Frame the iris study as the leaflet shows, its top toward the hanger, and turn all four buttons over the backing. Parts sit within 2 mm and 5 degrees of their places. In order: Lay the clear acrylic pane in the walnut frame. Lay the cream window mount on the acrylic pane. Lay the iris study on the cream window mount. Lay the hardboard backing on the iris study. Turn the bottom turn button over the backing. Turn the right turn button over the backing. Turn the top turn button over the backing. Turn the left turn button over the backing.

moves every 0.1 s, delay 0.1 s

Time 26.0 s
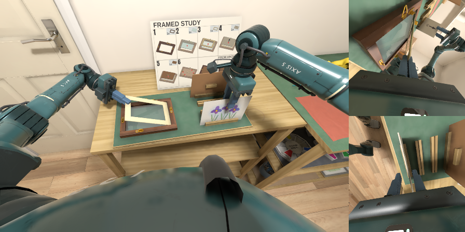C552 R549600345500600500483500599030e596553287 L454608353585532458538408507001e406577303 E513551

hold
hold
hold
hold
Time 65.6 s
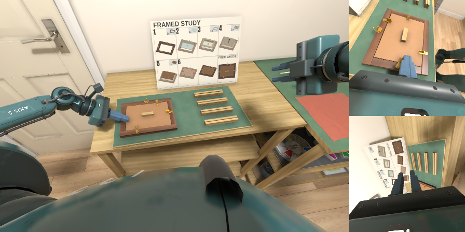C552 R570564339486567573512574434018e629546248 L452620344575564513518499402000e376562274 E513551

L501500505
hold
L500498501
L500491499
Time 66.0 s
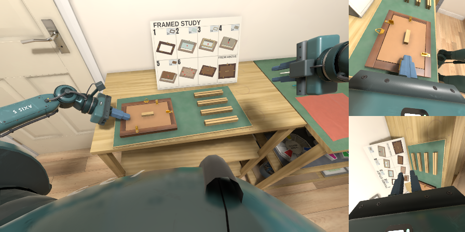C552 R570564339486567573512574434018e629546248 L453620346575564513518499402000e377564275 E513551

L499484497
L490479493
L480477489
L475477486
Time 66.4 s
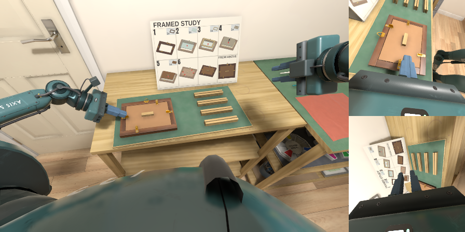C552 R570564339486567573512574434018e629546247 L450613343575564513518499402000e375559274 E513551

L476478487
L485486492
hold
hold
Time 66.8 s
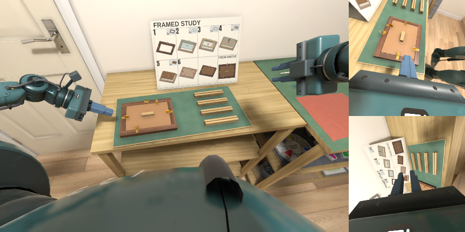C552 R570564339486567573512574434018e629546248 L442606339575564513518499402000e370542270 E513551

hold
L496492496500500500540
L491484492500500500540
L486477488500500501540e500455492
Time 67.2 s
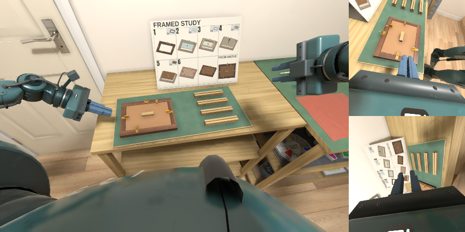C552 R570564339486567573512574434018e629546247 L441603338576564513517499402007e370540270 E513551

Re501497499 L485474485500500500540
L484471485500501500539
L484472485
L487476487
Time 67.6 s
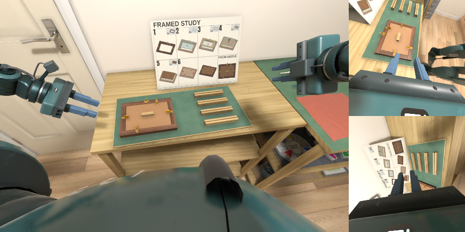C552 R570564339486567573512574434018e630545247 L435592332575565513517500401043e371521266 E513551

L490482490
L495490495
hold
hold
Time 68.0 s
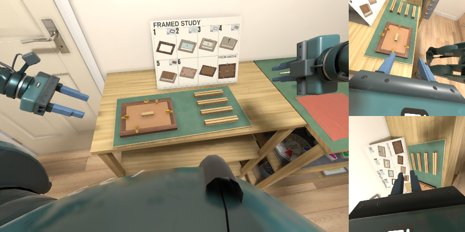C552 R570564339486567573512574434018e630545247 L431585329575564513517500401060e373512260 E513551

hold
hold
hold
hold
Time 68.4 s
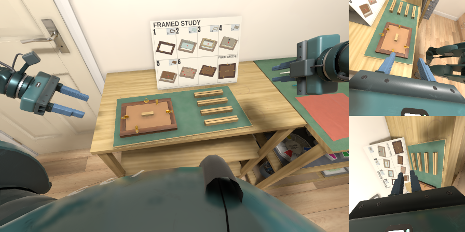C552 R570564339486567573512574434018e630545247 L432586329575564513517500401060e373512260 E513551

hold
hold
hold
hold
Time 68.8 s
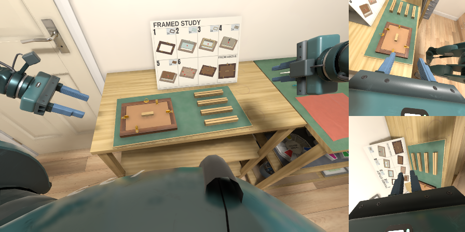C552 R570564339486567573512574434018e630545247 L432586329575564513517500401060e373512260 E513551

done
